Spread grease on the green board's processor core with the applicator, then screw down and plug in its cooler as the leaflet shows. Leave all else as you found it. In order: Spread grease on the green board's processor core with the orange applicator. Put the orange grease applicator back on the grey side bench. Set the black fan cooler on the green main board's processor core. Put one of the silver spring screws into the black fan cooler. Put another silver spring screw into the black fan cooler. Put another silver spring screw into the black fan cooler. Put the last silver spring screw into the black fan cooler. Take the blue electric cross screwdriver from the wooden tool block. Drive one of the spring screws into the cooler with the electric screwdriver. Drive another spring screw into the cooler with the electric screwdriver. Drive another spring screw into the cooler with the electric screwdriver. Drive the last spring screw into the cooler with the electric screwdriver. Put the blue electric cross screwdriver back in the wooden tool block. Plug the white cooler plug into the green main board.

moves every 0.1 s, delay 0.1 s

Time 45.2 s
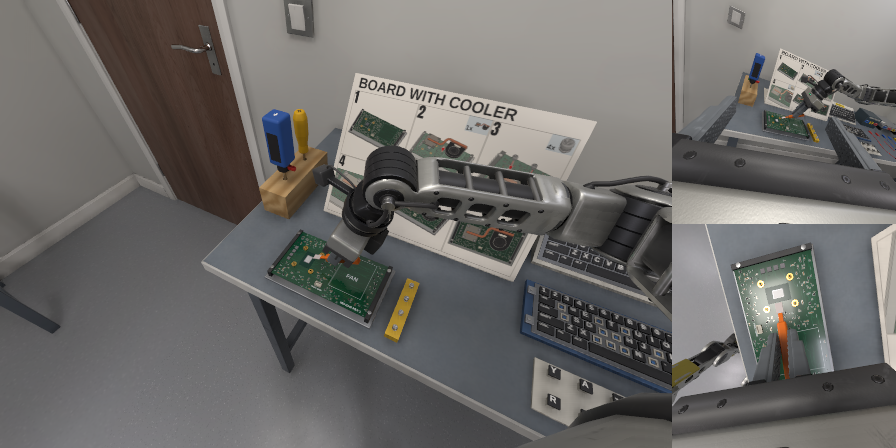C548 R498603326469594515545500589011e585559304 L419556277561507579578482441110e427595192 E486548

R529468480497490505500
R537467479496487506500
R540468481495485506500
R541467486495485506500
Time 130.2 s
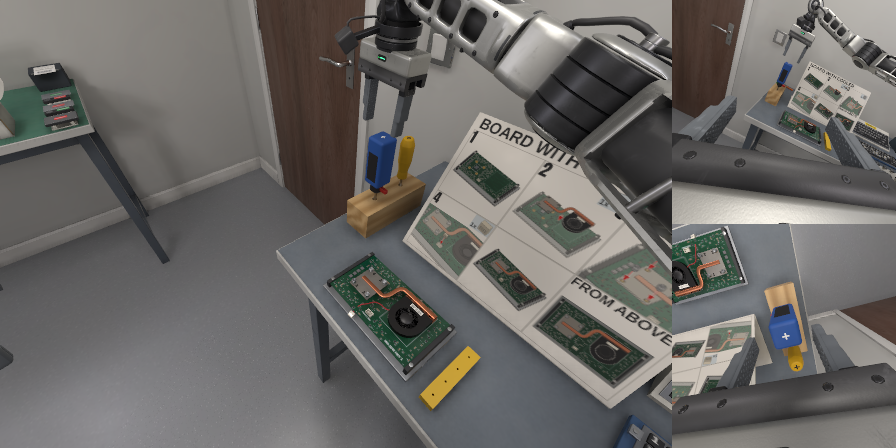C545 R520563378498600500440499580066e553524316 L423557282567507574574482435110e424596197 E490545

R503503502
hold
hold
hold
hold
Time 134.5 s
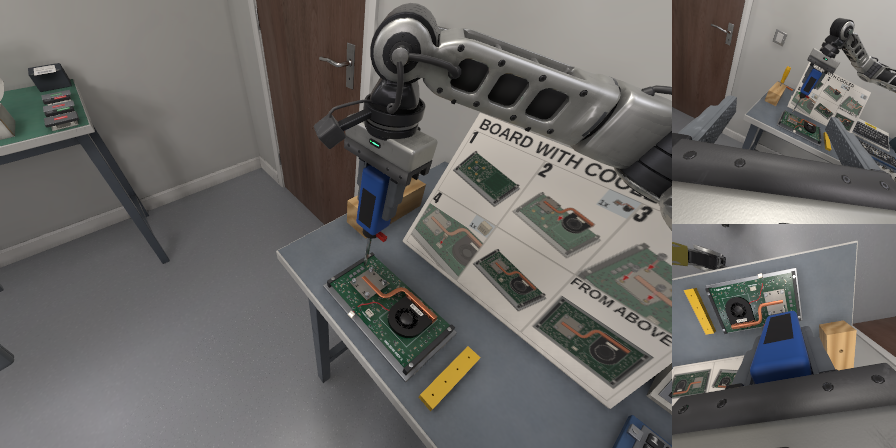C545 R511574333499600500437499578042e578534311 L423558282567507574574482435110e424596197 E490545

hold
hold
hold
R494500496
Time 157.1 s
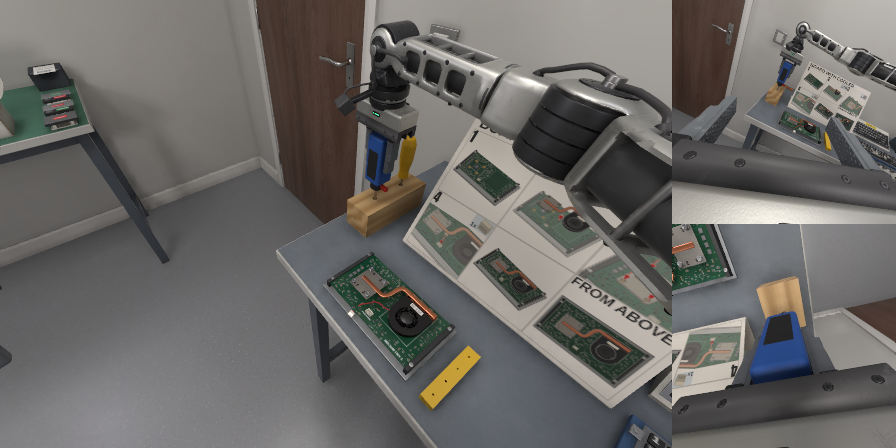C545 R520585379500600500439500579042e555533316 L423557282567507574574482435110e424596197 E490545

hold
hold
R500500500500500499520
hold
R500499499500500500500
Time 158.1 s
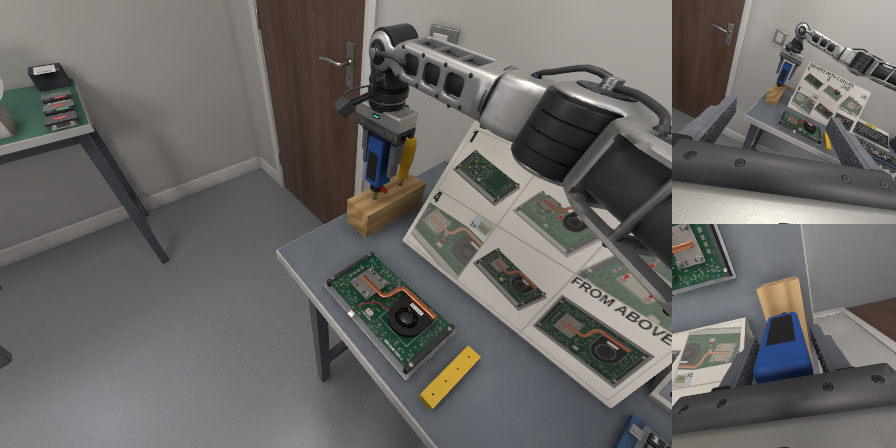C545 R520585379500600500439500579062e555533316 L423557282567507574574482435110e424596197 E490545

R501501501
hold
hold
hold
R500488500 L508504506496505501460
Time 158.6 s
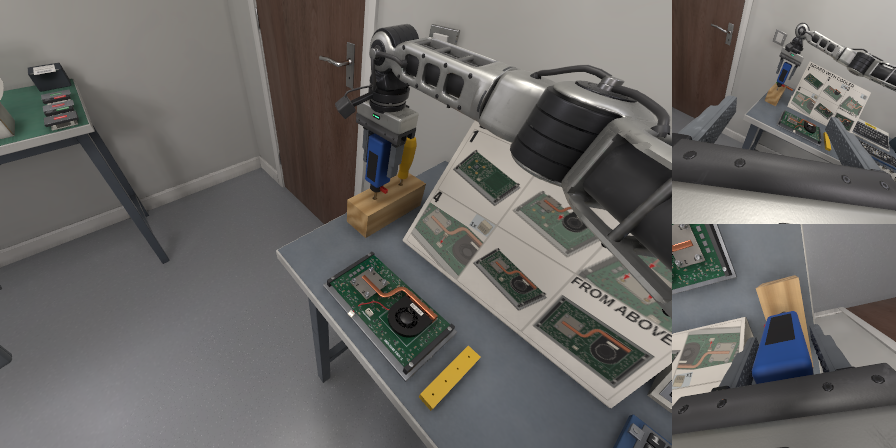C545 R520586379500600500439500579062e555533316 L423557282567507574574482435110e424596197 E490545

R500475500 L518510514491510503460
R500461500 L526516522486515504460
R500454499500501501500 L532519526483518505460
R503453493500507506500 L534522529481520507460
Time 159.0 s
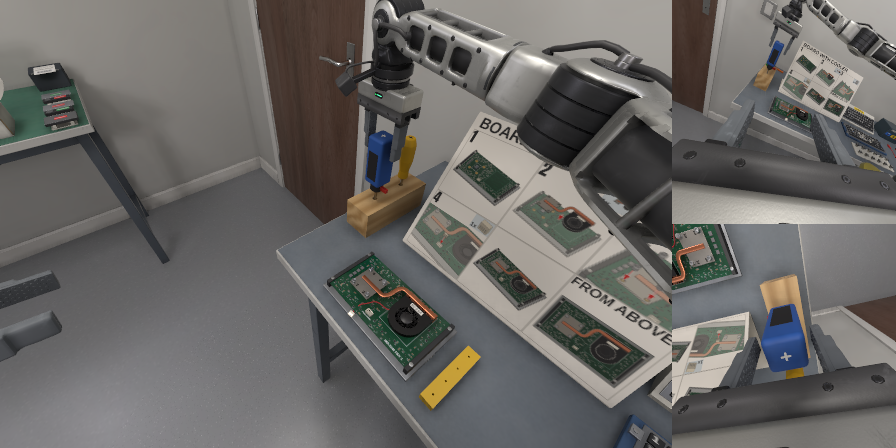C545 R520571379500600501439499580062e555526316 L433563290579522556561473425039e410593205 E490545

R506458487500513512500 L533525530481520508478e460484552
R512465482499519516500 L531529530482518510500e472485557
R514470478498522519500 L530532529483516512500e483487557
R515473474498523519500 L530534525486513515500e493489552
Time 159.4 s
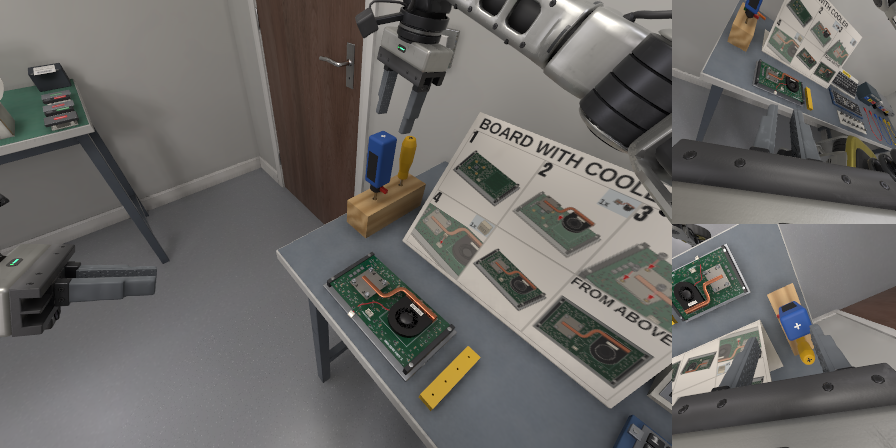C545 R524555372479598503462489592062e573524313 L446575303586545524544459420017e397588227 E490545

R517475471497524518500 L532536520489509518500e503493546
R519477467496524518500 L535537515492506521500
R521480464495525517500 L538536511495503523500
R523484461495526514500 L539534507497502524500
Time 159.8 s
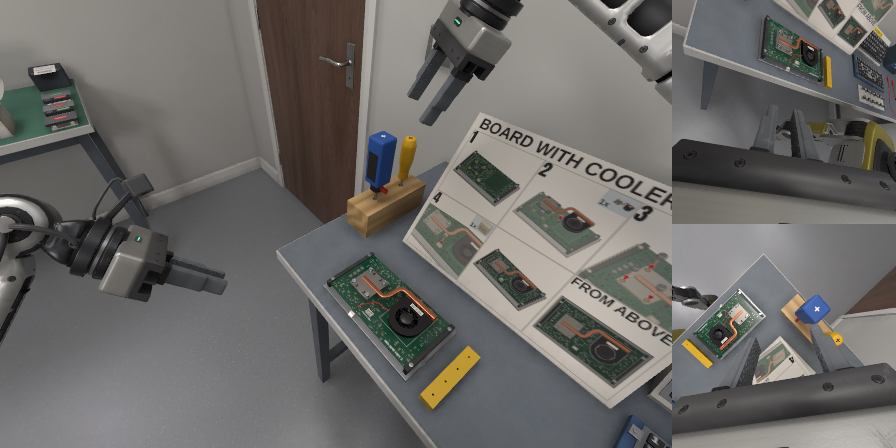C545 R532545358457590511500488599062e595528302 L461591310570571509548462421017e400586245 E490545

R524487459495527512500 L540531505497501524500
R522491460495527511500 L541529503497501524500
R519494463496525509500 L541528502498501524500e538500535
R514497472497519506500 L542527501498501523500e539495536
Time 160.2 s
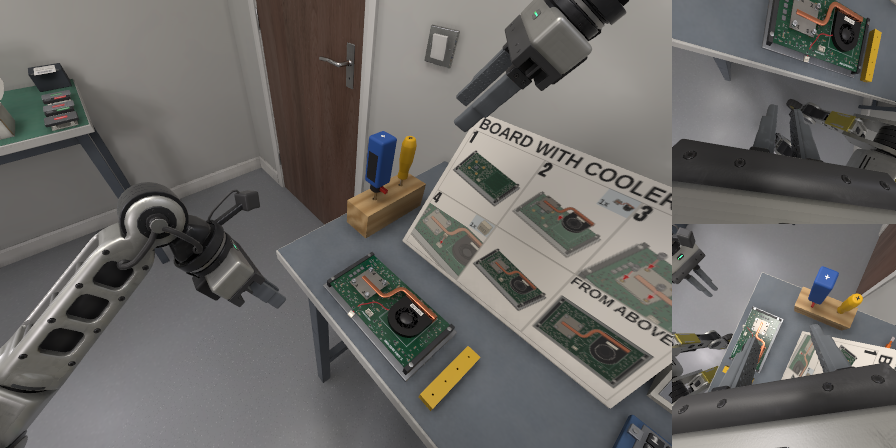C545 R541541342450583524539496592062e613530284 L478604311542591504557477421017e412585260 E490545

R509498481498513504500 L542525501498501523500e535483542
R505499491498507502500 L539524502498501523500e534474544
R502500497499502501500 L536521501499501521500e539475538
R500500500 L528516500499501516500e535480526
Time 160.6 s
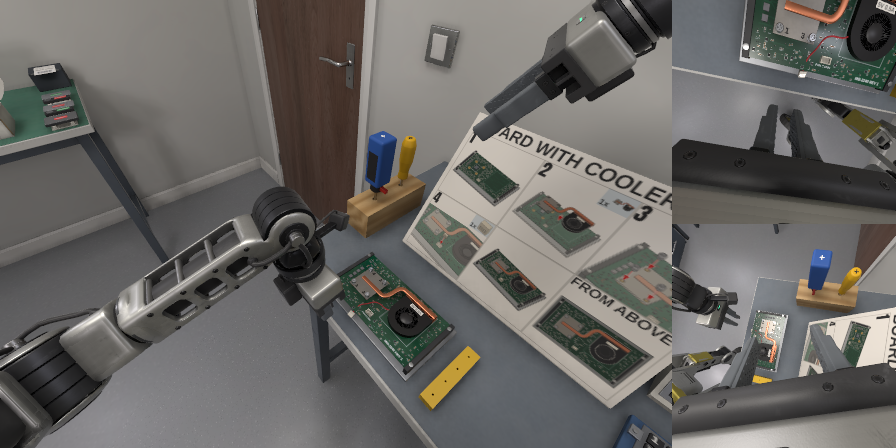C545 R543540337450582529550500587062e617529277 L495614312510600501561495421017e428576278 E490545

L519510499499501510500e526484517
L509505500499501505500e513490509
L503502500500500501500
hold
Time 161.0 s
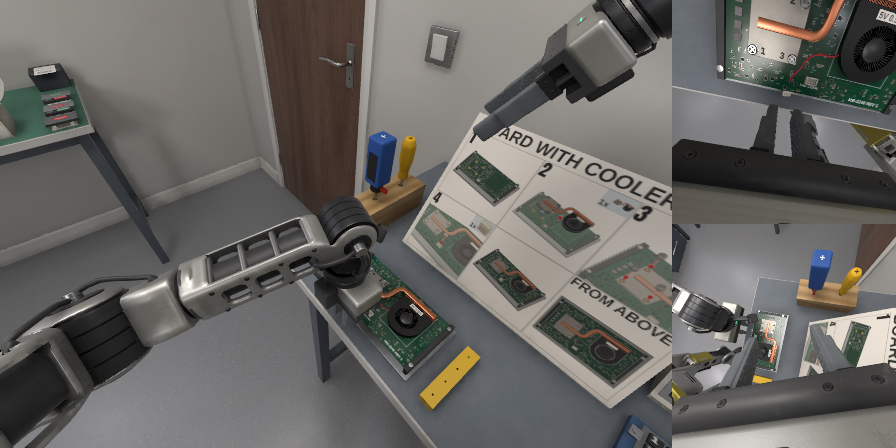C545 R543540337450582528550500587062e617529277 L500616312499600500561500420017e436572282 E490545

hold
L502503501502500496500
L504506503505500493500
L504509504507500491500
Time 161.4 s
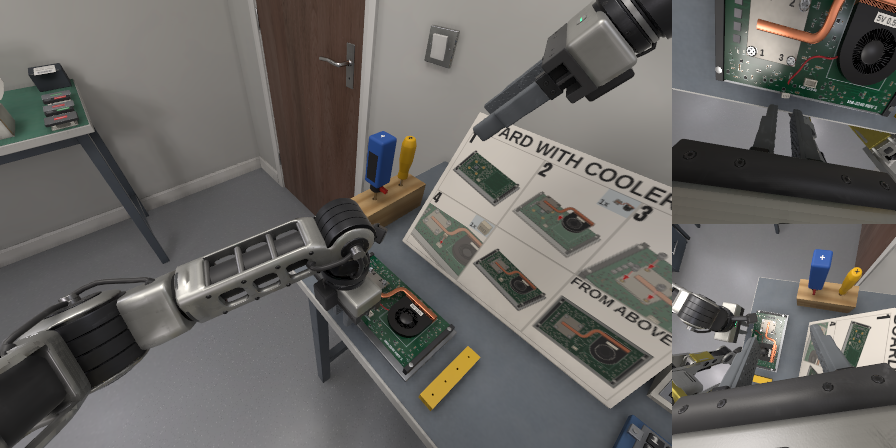C545 R543540337450582528550500587062e617529277 L501618312505600503561500421017e433573281 E490545

L504510504507500491500
L504512503505500494500
L503512502
L502508501
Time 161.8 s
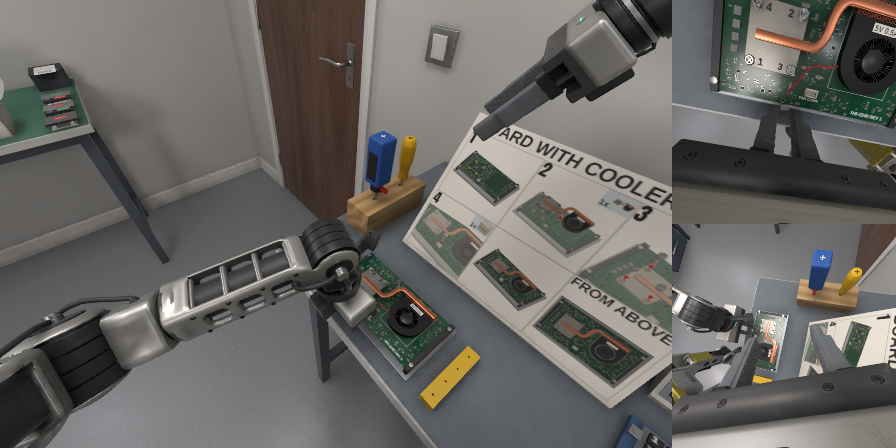C545 R543540337450582528550500587062e617529277 L503622314513599511561500421017e430576278 E490545

hold
hold
hold
L501501500500500499483
hold
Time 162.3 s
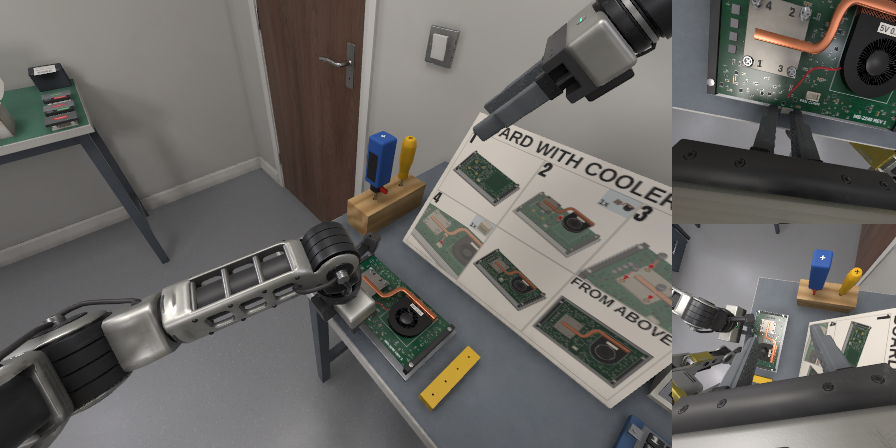C545 R543540337450582528549500587062e617529277 L503623314514598511561500421009e430577278 E490545

hold
hold
L500498499498501502500
L499492499496502506500
L499487500494502508500
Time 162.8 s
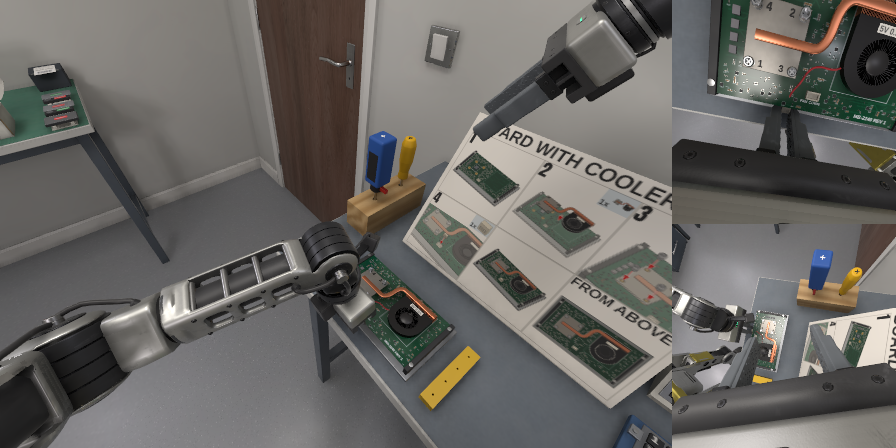C545 R543540337450582528550500587062e617529277 L503622314512599509560500420009e432575279 E490545

L501485502494502508500
L502489503494503508500
L502495505494503509500
L502499506494502509500
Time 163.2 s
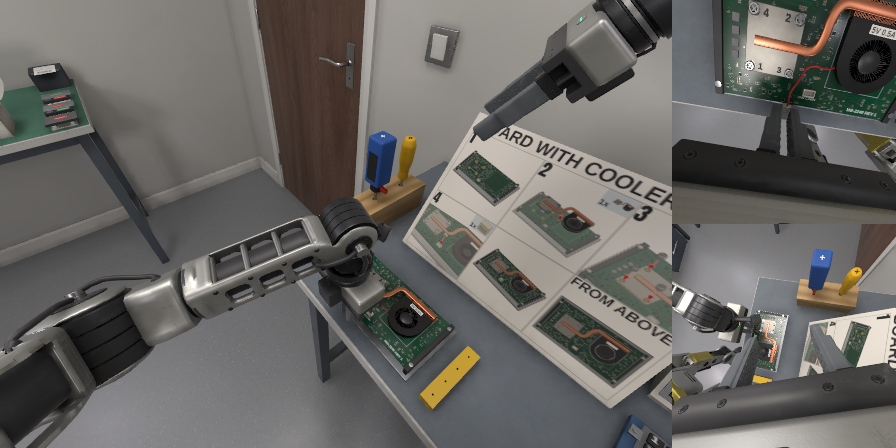C545 R543540337450582528550500587062e617529277 L503617315500600499557500418009e440570284 E490545

L503501506494502509500
L503502505496502507500e518487507
L501503503e508490506
L500504501e500495503
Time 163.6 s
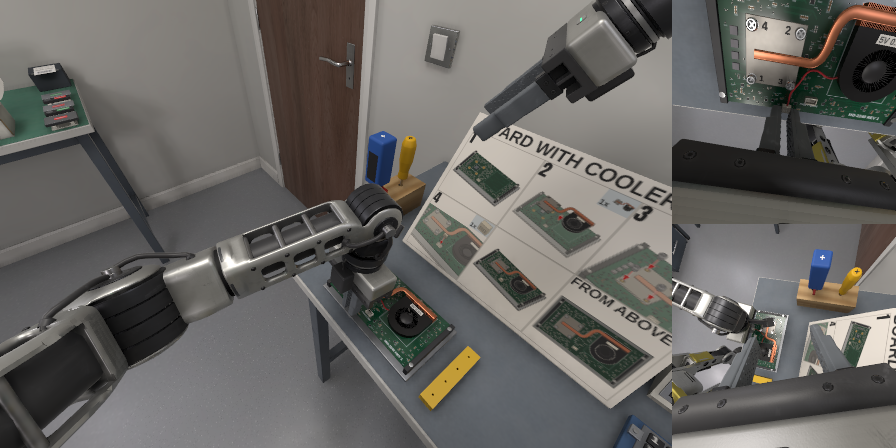C545 R543540337450582528550500587062e617529277 L504618317488599493555500416009e447565287 E490545

Le499499501
hold
L500500500
hold
L500500500499500500510
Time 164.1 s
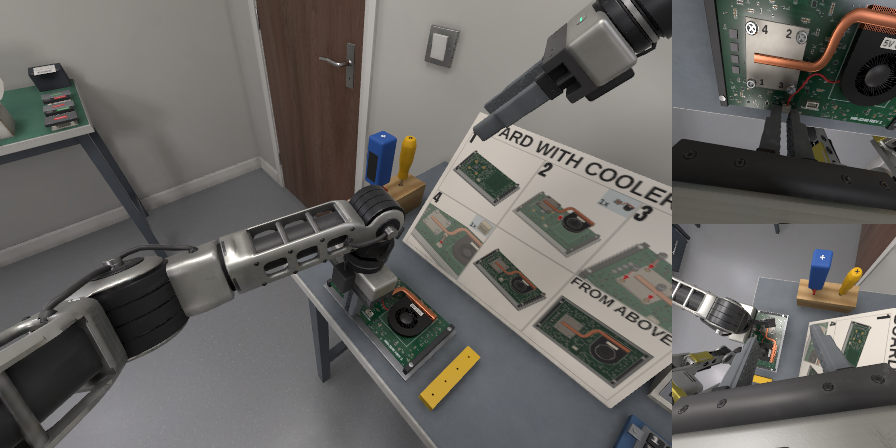C545 R543540337450582528550500587062e617529277 L504619317488599493555500417009e446565287 E490545

L500500500499500500506
hold
hold
L502500501503500497500
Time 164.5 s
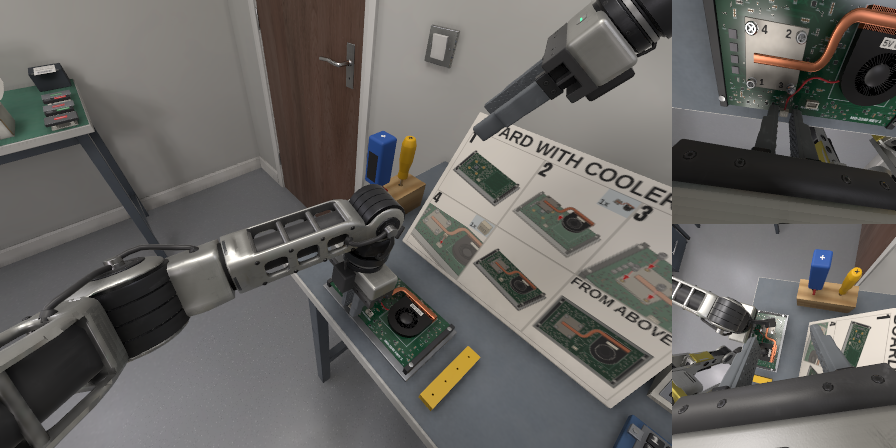C545 R543540337450582528550500587062e617529277 L504619317488599492555500417015e447565287 E490545

L505500504506500491500
L508501505509500486500
L509501506510500485500
L508501504507500488500
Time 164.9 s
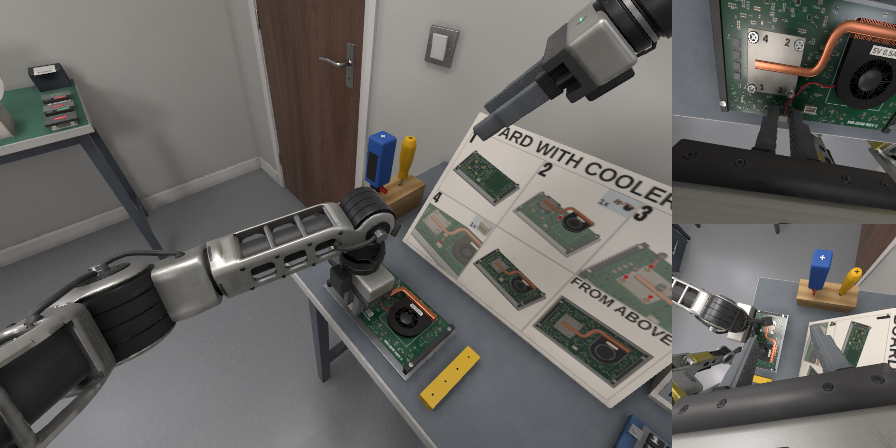C545 R543540337450582528549500587062e617529277 L506619319503600502555500417015e439568285 E490545

L505501502504500494500
hold
hold
hold
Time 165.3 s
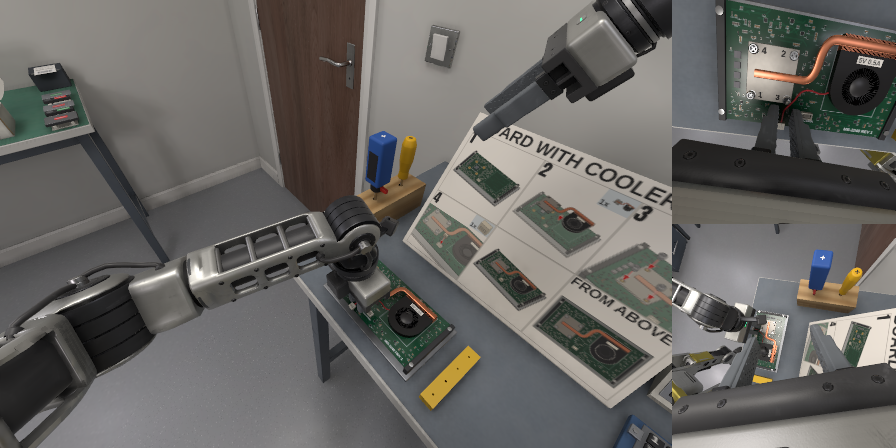C545 R543540337450582528550500587062e617529278 L508619319510599507555500417015e437569285 E490545

L499500501501499498504
L499499501502498496500
L497499500503498495500
L498499498503498495500
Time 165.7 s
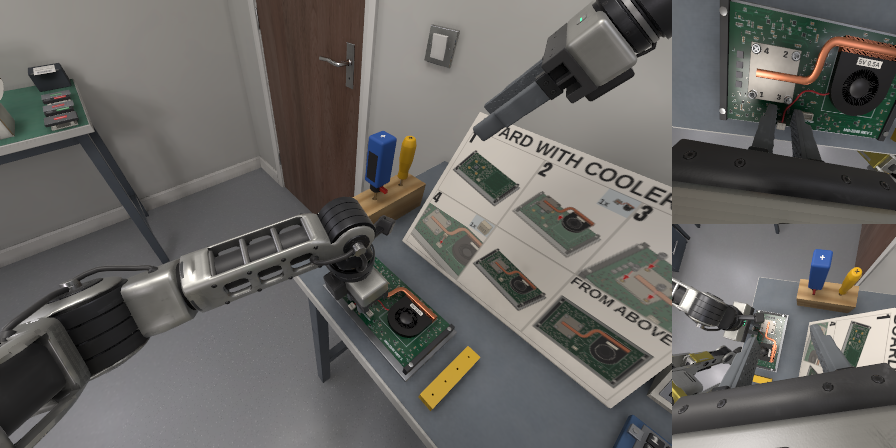C545 R543540337450582528550500587062e617529277 L507618319515598510557500418019e434570283 E490545

L497500498
hold
L499501499
L500501499
hold
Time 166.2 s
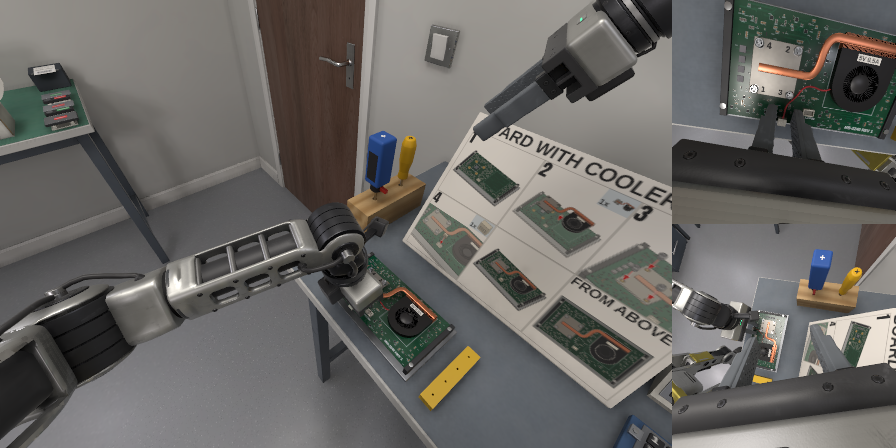C545 R543540337450582528550500587062e617529277 L506618319517598512558500418019e432571282 E490545

hold
L500501500500500500481
hold
hold
hold
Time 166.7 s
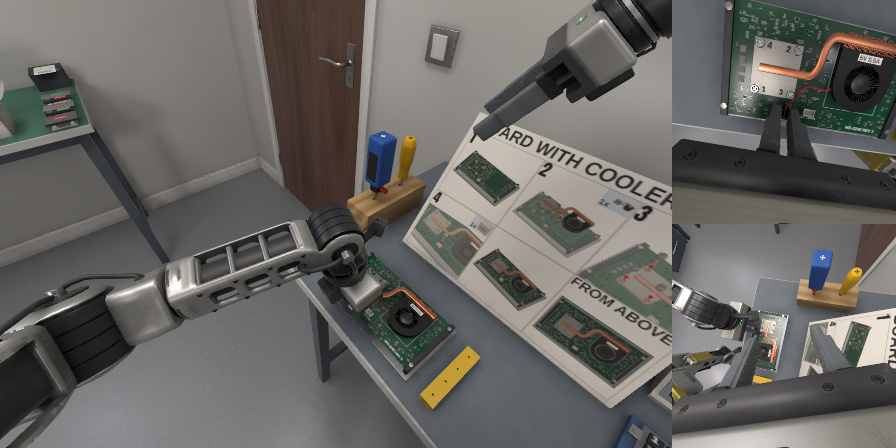C545 R543540337450582528549500587062e617529277 L506618319517598512558500418009e432571282 E490545

L501497499501499498500
L502492499504499494500
L504489499508499487500
L506491498511498480500
L507493497514497475500
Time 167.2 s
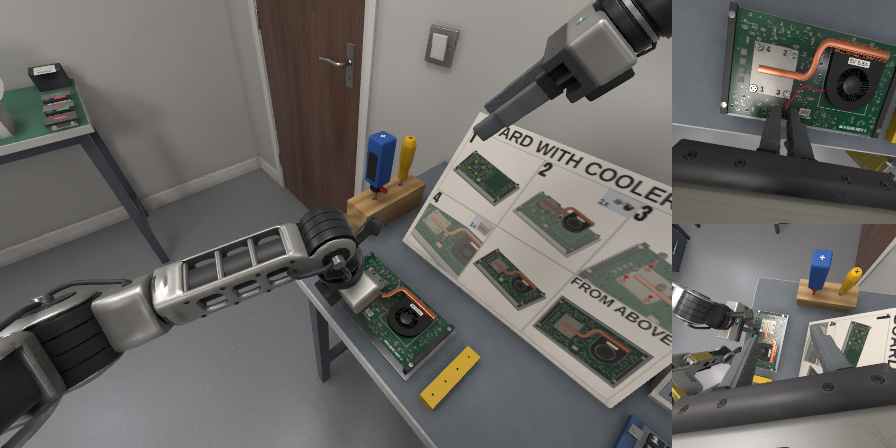C545 R543540337450582528549500587062e617529277 L508615318529594520559499419009e424574278 E490545

L507495497515497473500
L507496497516497473500
L507497497516497473500
L507498496516497474500
